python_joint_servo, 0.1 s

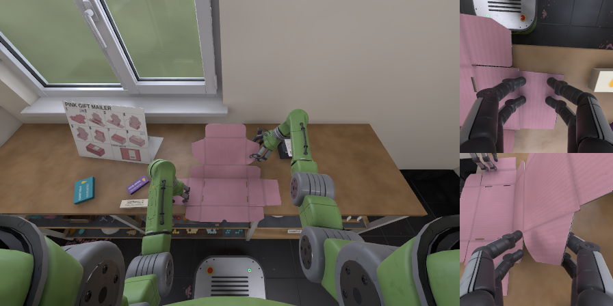R joints 7 21 39 31 75 -119 37, 603 -120 919, -2 57 -82, 100 -1 -3, 44, tips 18 -30 147, 18 30 147, -18 30 147, -18 -30 146. L joints 8 -24 46 76 41 -120 -55, 415 241 818, 1 0 -100, -3 100 0, 33, tips 18 24 147, 18 -25 147, -18 -25 147, -18 24 147. Torso joints 774. Base. Head 0 54. Camera 102 -2 1611, 58 0 -81, 0 -100 0
right.servo_j([0.123, 0.374, 0.685, 0.538, 1.307, -2.071, 0.643])
right.gripper.move(0.044)
right.move_thumb(0.018, -0.030, 0.147)
right.move_index(0.018, 0.030, 0.147)
right.move_middle(-0.018, 0.030, 0.147)
right.move_ring(-0.018, -0.030, 0.146)
left.servo_j([0.133, -0.413, 0.795, 1.322, 0.716, -2.092, -0.965])
left.gripper.move(0.033)
left.move_thumb(0.018, 0.024, 0.147)
left.move_index(0.018, -0.025, 0.147)
left.move_middle(-0.018, -0.025, 0.147)
left.move_ring(-0.018, 0.024, 0.147)
torso.move(0.774)
base.move(0.000, 0.000, 0.000)
head.move(0.001, 0.949)

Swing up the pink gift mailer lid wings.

right.servo_j([0.123, 0.294, 0.765, 0.574, 1.334, -2.112, 0.675])
right.gripper.move(0.043)
right.move_thumb(0.018, -0.030, 0.146)
right.move_middle(-0.018, 0.030, 0.146)
right.move_ring(-0.018, -0.030, 0.147)
left.servo_j([0.136, -0.406, 0.774, 1.313, 0.704, -2.065, -0.980])
left.gripper.move(0.036)
left.move_thumb(0.018, 0.026, 0.148)
left.move_index(0.018, -0.026, 0.147)
left.move_ring(-0.018, 0.027, 0.148)
torso.move(0.773)
